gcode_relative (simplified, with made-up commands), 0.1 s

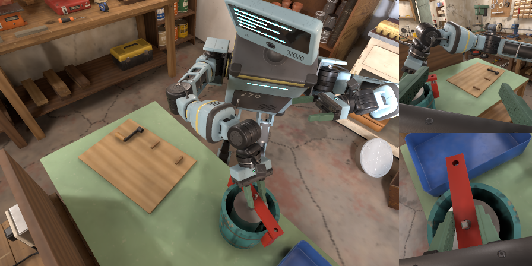R 691 -27 1066, 50 36 -79, 58 -82 0, 32. L 396 92 1192, 29 -95 -9, -93 -26 -27, 110. Base. Camera 1028 -171 1714, -65 -8 -75, -18 98 5

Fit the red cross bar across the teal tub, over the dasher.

T1 G91 G1 X0.3 Y-0.3 Z-6.1 A0.0 B0.0 C0.0 S0.0
